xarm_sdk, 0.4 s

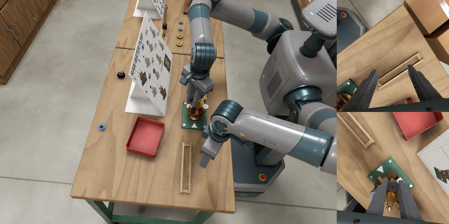R 497 144 154, 0 0 -100, 62 -78 0, 24. L 451 393 170, 0 0 -100, 51 86 0, 69. Base. Camera 630 733 944, -4 -56 -83, -100 -2 6
right.set_servo_cartesian([497.0, 144.1, 154.4, 179.8, 0.1, 38.3])
right.set_gripper_position(157)
left.set_servo_cartesian([451.2, 392.9, 169.9, -180.0, 0.2, 149.6])
left.set_gripper_position(456)
base.move(0.0, 0.0, 0.0)

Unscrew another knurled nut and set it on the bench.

right.set_servo_cartesian([506.7, 59.5, 178.0, 179.9, 0.1, 21.7])
right.set_gripper_position(0)
left.set_servo_cartesian([450.8, 392.4, 170.6, -180.0, 0.3, 149.6])
base.move(0.0, 0.1, 0.0)
